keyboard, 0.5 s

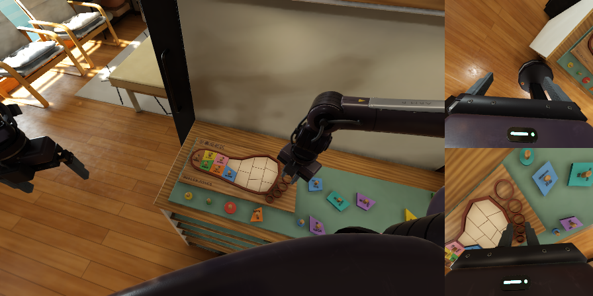R 220 589 303, 0 100 0, 68 0 -73, 25. L -385 422 209, 0 100 0, 96 0 29, 110. Base. Camera 677, 0 81 58, 100 0 0

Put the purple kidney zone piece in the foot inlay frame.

R> d117 r1 s26 q12
